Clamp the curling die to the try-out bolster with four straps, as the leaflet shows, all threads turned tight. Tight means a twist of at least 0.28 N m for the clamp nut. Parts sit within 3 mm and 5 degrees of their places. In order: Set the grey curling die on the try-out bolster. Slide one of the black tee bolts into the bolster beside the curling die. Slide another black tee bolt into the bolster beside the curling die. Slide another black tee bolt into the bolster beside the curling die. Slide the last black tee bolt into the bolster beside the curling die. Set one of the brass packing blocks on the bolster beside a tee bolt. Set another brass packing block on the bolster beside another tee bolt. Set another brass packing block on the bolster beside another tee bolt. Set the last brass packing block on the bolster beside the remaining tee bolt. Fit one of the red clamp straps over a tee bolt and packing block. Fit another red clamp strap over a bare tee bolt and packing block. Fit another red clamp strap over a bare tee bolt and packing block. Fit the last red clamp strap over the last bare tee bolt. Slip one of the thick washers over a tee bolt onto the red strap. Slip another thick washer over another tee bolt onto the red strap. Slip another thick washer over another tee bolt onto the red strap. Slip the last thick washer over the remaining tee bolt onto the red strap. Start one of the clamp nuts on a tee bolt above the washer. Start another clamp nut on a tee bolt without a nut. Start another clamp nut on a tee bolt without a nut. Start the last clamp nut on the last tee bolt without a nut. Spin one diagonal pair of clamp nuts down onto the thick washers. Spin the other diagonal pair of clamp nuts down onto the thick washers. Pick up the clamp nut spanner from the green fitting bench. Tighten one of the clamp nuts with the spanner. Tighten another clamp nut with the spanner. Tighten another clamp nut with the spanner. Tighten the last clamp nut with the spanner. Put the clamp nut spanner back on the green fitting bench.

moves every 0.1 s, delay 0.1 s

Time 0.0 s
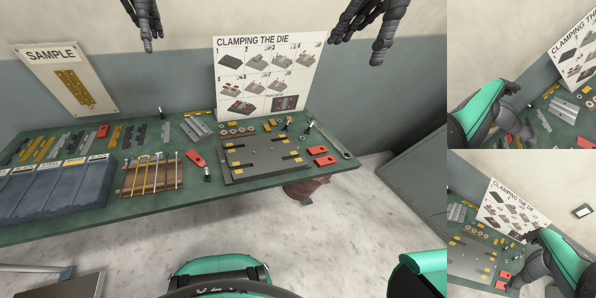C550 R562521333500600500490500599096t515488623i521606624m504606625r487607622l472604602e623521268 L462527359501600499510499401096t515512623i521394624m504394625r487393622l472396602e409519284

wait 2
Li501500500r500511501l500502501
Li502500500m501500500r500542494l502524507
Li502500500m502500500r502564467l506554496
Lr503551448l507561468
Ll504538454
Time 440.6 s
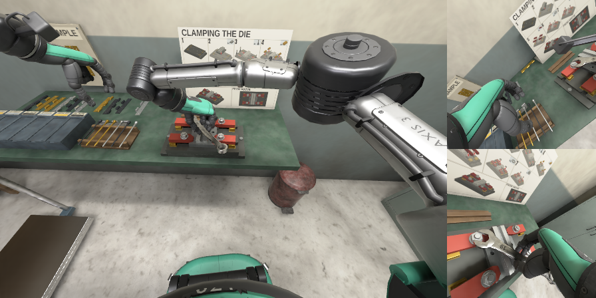C550 R487582343509600498581493558014t515531624i525561625m507561625r490543556l478542551e544524306 L418557349500600500483500401054t515488625i523419626m506419625r490460566l479461559e380528249

R506498494e506493500
hold
hold
hold
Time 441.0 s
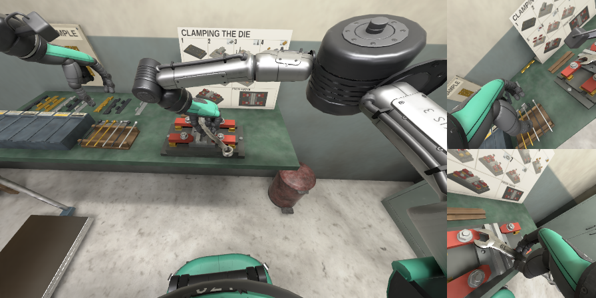C550 R491581341509600498581493558014t515531624i525561625m507561625r490543556l478542551e547521306 L418557349500600500483500401054t515488625i523419626m506419625r490460566l479461559e380528249

R503499502500496500500
R506499506500491500500e510492500
R511498512500484500500e521489500
R515498518500477501500e530488500
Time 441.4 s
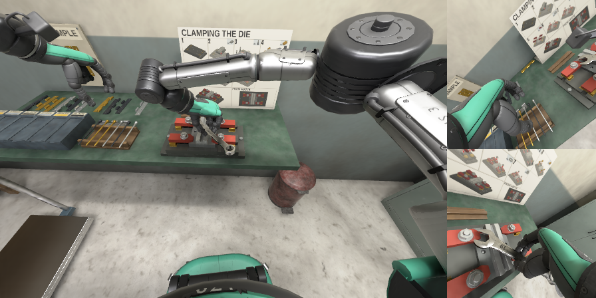C550 R492581342510600499578493563014t516531624i525561625m507561625r490543556l478542551e549520306 L418557349500600500483500401054t515488625i523419626m506419625r490460566l479461559e380528249

R517498525500470501500e539490499
R517498530500466501500e539493498
R514498533500465500500e538495496
R510498534501466500500
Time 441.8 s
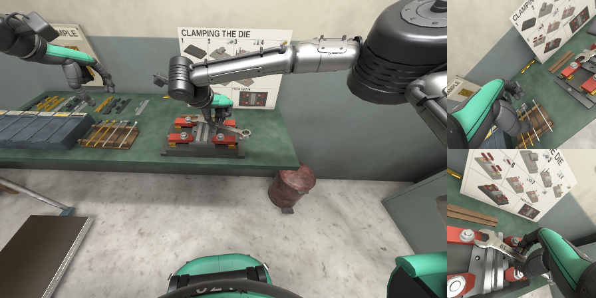C550 R498581352509600502547494588014t516531624i525561625m507561625r490543556l478542551e563516306 L418557349500600500483500401054t515488625i523419626m506419625r490460566l479461559e380528249

R506499533501468500500
R503500529501472501500
R501499521501480501500
R500498514501488501500
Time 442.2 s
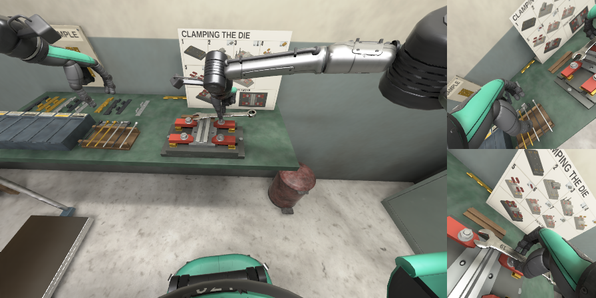C550 R501581366508600506503494600014t516531624i525561625m507561625r490543556l478542551e574518305 L418557349500600500483500401054t515488625i523419626m506419625r490460566l479461559e380528249

R499498506500494501500
hold
R500499500
hold
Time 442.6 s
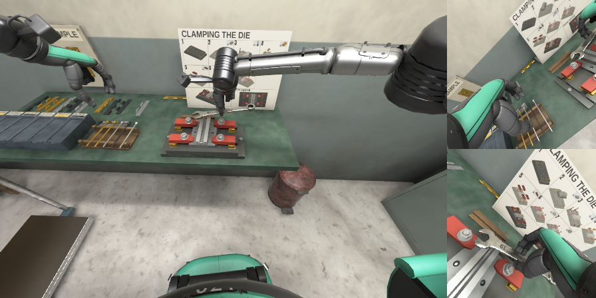C550 R500581369506600507491493599014t516531624i525561625m507561625r490543556l478542551e577519305 L418557349500600500483500401054t515488625i523419626m506419625r490460566l479461559e380528249

R500500500
R498500500500499500500
R496501501500498500500
R494501500500498500500
R493501499500498500500
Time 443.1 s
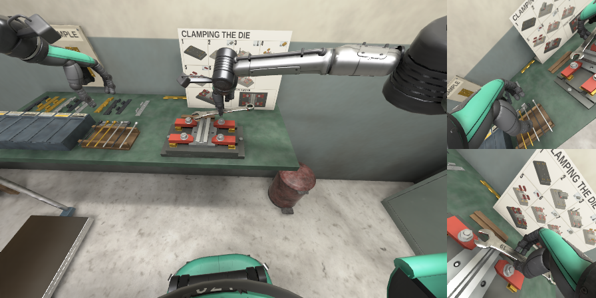C550 R500581370506600507490493599014t516531624i525561625m507561625r490543556l478542551e576519305 L418557349500600500483500401054t515488625i523419626m506419625r490460566l479461559e380528249

R492500497e494497501
R492500496
R493500497
R495499498
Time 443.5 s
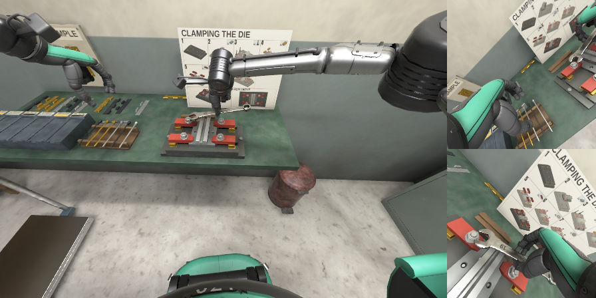C550 R497582369506600507488494599014t516531624i525561625m507561625r490543556l478542551e574518305 L418557349500600500483500401054t515488625i523419626m506419625r490460566l479461559e380528249

hold
hold
hold
R498500499
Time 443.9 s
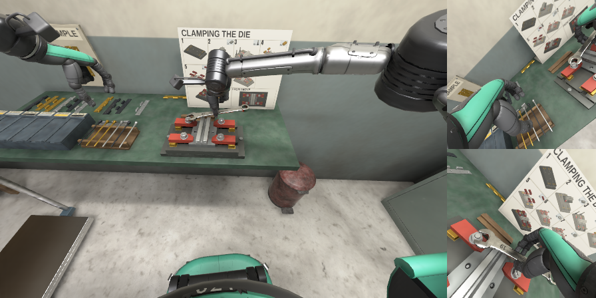C550 R495582368506600507488493599014t516531624i525561625m507561625r490543556l478542551e573518305 L418557349500600500483500401054t515488625i523419626m506419625r490460566l479461559e380528249

R496500498
R494500497
R493501497
R495501498
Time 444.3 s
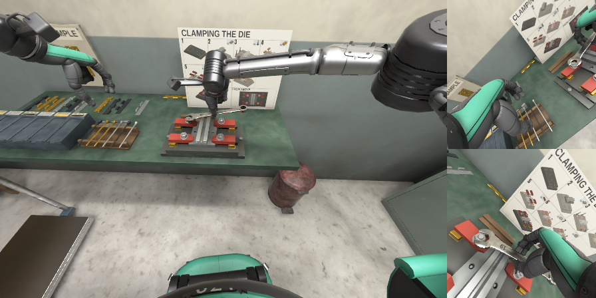C550 R493582368506600507488494599014t516531624i525561625m507561625r490543556l478542551e572519305 L418557349500600500483500401054t515488625i523419626m506419625r490460566l479461559e380528249

R498499498500502500500
R499498494501508500500
R500499488501514500500
R499499483500520500500
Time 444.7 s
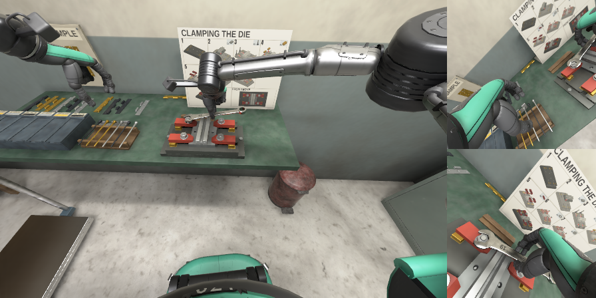C550 R493583366507600507495493600014t515531624i525561625m507561625r490543556l478542551e570519306 L418557349500600500483500401054t515488625i523419626m506419625r490460566l479461559e380528249

R497499479499525500500e480495501
R495500477499527500500e475496501
R494499478500525499500
R494499482500520499500
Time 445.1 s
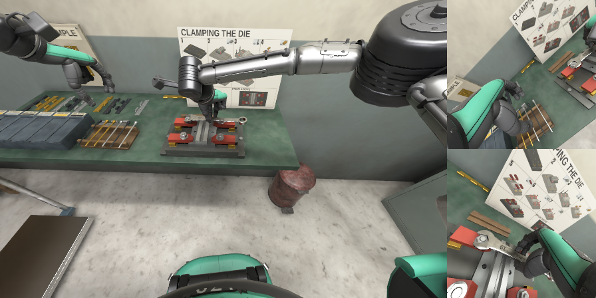C550 R492583358508600505530493595014t515532624i525561625m507562625r490543556l478542551e562517306 L418557349500600500483500401054t515488625i523419626m506419625r490460566l479461559e380528249

R495500487499513500500
R496500492499507500500
hold
hold
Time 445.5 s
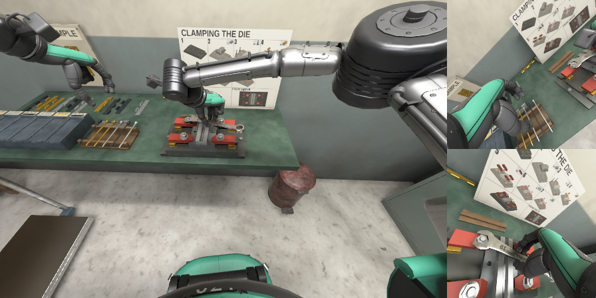C550 R491583354509600503546493589014t515532624i525561625m507562625r490543556l478542551e556518306 L418557349500600500483500401054t515488625i523419626m506419625r490460566l479461559e380528249

hold
R499499499500497500500t505522492i497487495m498487494
R500499501500495500500
R501499503500493500500
R502499504500493500500t504524491
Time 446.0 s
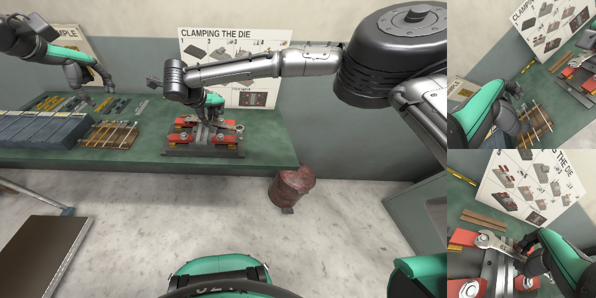C550 R491583355509600504543493590014t515532624i524561625m505561625r490543556l478542551e557518306 L418557349500600500483500401054t515488625i523419626m506419625r490460566l479461559e380528249

R506498503500495500500t504525490i498487495
R510498501t504526490i498486495
R515497498
R518497497e516495498
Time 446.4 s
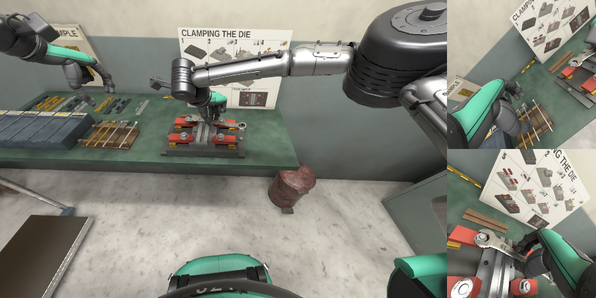C550 R493583356509600504536493593014t515531624i525561625m505561625r490543556l478542551e561518306 L418557349500600500483500401054t515488625i523419626m506419625r490460566l479461559e380528249

R515497498e513495498
R510497499t503525491i497487495m501489495e510496498
R505498499
Rt503524491i497488495
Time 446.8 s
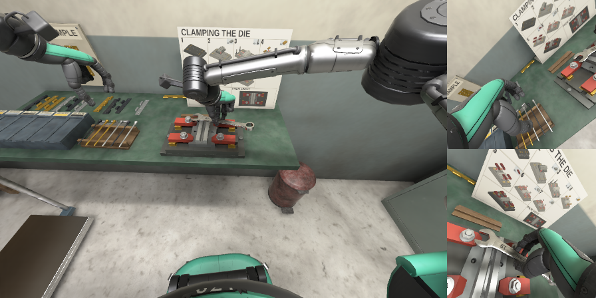C550 R499581355509600504536493593014t515531624i525561625m505561625r490543556l478542551e566516306 L418556349500600500483500401054t515488625i523419626m506419625r490460566l479461559e380528249

Rt503523492i497488496
hold
hold
R500496500
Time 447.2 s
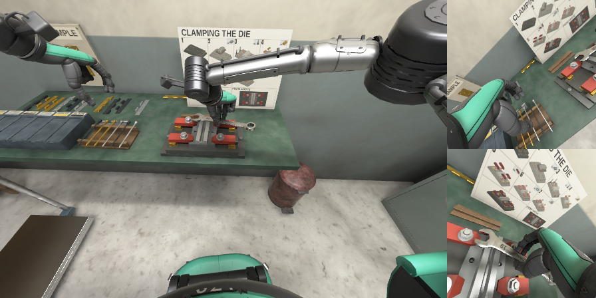C550 R500581355509600504536493593014t516531624i524561625m507561625r490543556l478542551e567516306 L418556349500600500483500401054t515488625i523419626m506419625r490460566l479461559e380528249

R502491499
R508487498500497501500t502522492i498489496m499490496
R516487496500494502500t502521492
R527491493501489502500m499491496
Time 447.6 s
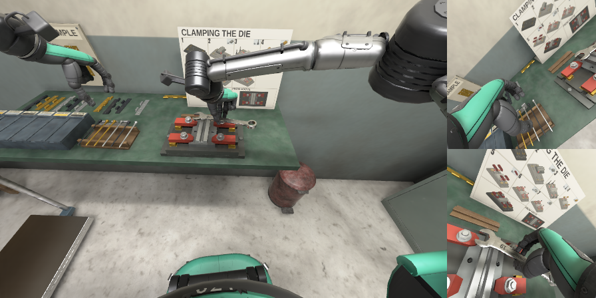C550 R501579355509600504535493594014t516531624i524561625m507560625r490543556l478542551e569515305 L418557349500600500483500401054t515488625i523419626m506419625r490460566l479461559e380528249

R537495490501486503500m499490496e553497484
R544500489500483503500t502523491i498488495m499490495e562501475
R546502488500482503500t502525491i498487495m499489495e562505469
R543506489500483503500e557510466
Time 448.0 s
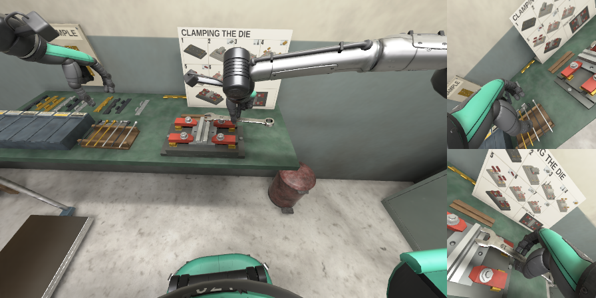C550 R515577352504600506516493598014t515531624i523561625m506560625r490543556l478542551e590514298 L418557349500600500483500401054t515488625i523419626m506419625r490460566l479461559e380528249

R536508490500485503500t503527489i498486494m500488494e547513467
R526511493500489502500e532513475
R516512496500493501500i498486495e519510484
R507510498499497501500t503528489e508506493
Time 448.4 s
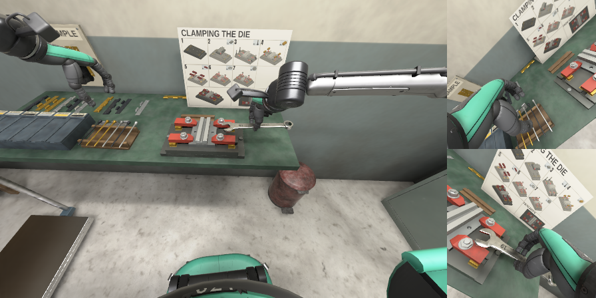C550 R530580348499600507495493600014t515531624i523560625m506560625r490543556l478542551e610519286 L418557349500600500483500401054t515488625i523419626m506419625r490460566l479461559e380528249

R502508499e503503498
hold
Rt502527490
R500499500t502526490m499489495
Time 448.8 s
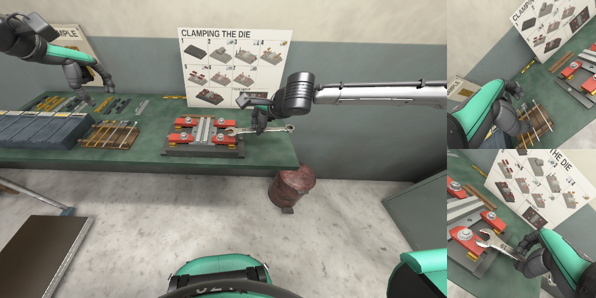C550 R532584347497600506492494600014t515531624i523561625m506560625r490543556l478542551e612521284 L418557349500600500483500401054t515488625i523419626m506419625r490460566l479461559e380528249

Rt502525491i498487495
hold
R499499499t502524492i499488496m500490496
R497500499501499500500
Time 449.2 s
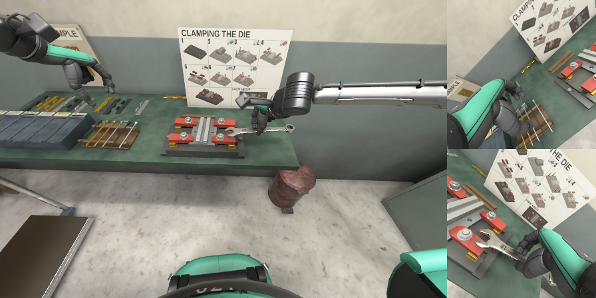C550 R532584348498600506492494600014t514531624i523560625m505560625r490543556l478542551e612521284 L418557349500600500483500401054t515488625i523419626m506419625r490460566l479461559e380528249

R494500499
R492500498500499500500t502522492i498489496
R492499498t503520493i498491497m500491496
R492500497t502518494i498492497
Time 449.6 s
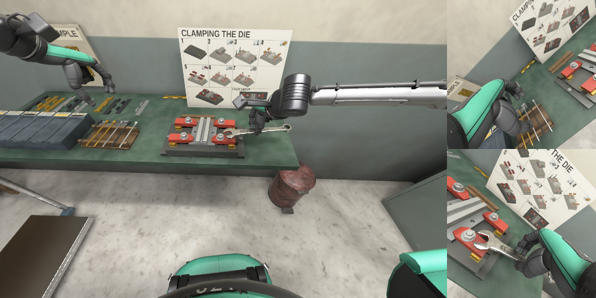C550 R530584347497600507491493599014t514531625i525560625m505561625r490543556l478542551e611521285 L418557349500600500483500401054t515488625i523419626m506419625r490460566l479461559e380528249

R494500497m500492496
R496499498
Rt502519494i498490497
Rt502520493i498489496m500491496
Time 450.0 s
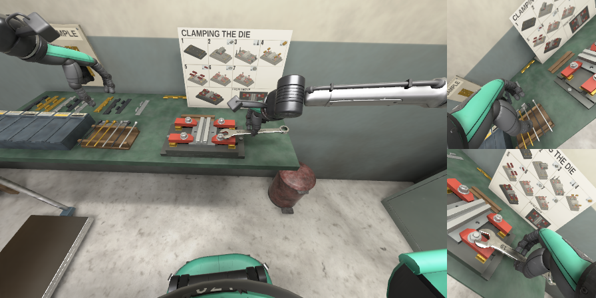C550 R527585346498600506491493599015t514531624i524561625m506561625r490543556l478542551e609520287 L418557349500600500483500401054t515488625i523419626m506419625r490460566l479461559e380528249

Rt502522492m500490496
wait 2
R498499499
R495499498
R493500497
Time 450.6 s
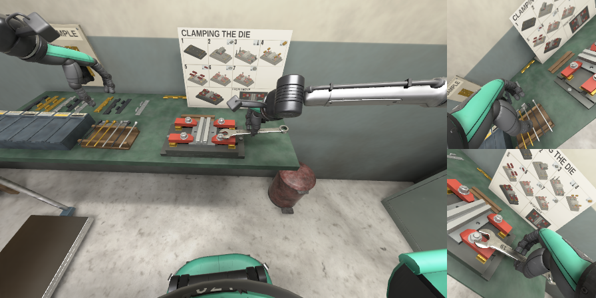C550 R527585346497600506491493599014t515531624i524561625m506561625r490543556l478542551e609520287 L418557349500600500483500401054t515488625i523419626m506419625r490460566l479461559e380528249

R493500497
R495500497
R498499497500502500500
R500499492500508500500
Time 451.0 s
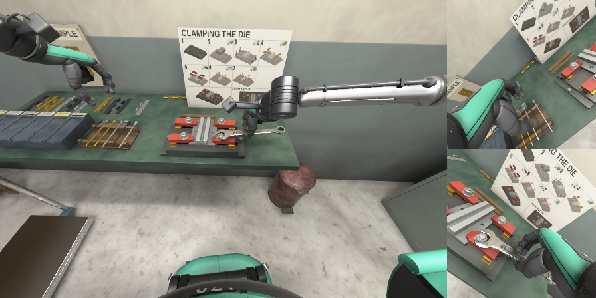C550 R524585345498600506491493599014t515531624i524561625m506561625r490543556l478542551e607520288 L418557349500600500483500401054t515488625i523419626m506419625r490460566l479461559e380528249

R500499487500515500500e490494507
R498499482500521500500t502521493
R497500478500524500500t502520493i498488496m499488495
R497500480500520500500
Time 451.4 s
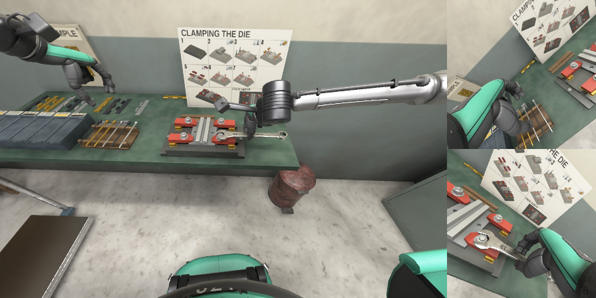C550 R524585341498600507511493599014t514532624i524561625m506562626r490543556l478542551e603519291 L418557349500600500483500401054t515488625i523419626m506419625r490460566l479461559e380528249

R497499486499514500500
R498500491499507500500
R498500495
hold
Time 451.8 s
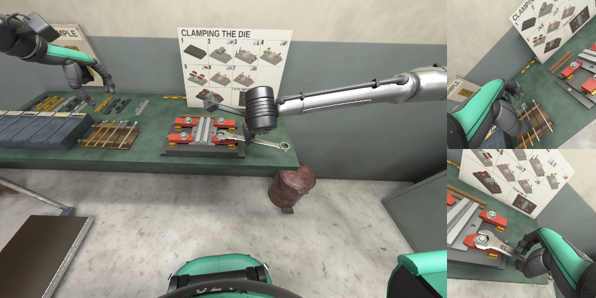C550 R524585336500600507532493594014t514533624i525562625m506562626r490543556l478542551e598519295 L418557349500600500483500401054t515488625i523419626m506419625r490460566l479461559e380528249

hold
R500499499499497500500
R500499501499495500500
R501499503500493500500t504519493i497487495m500487494
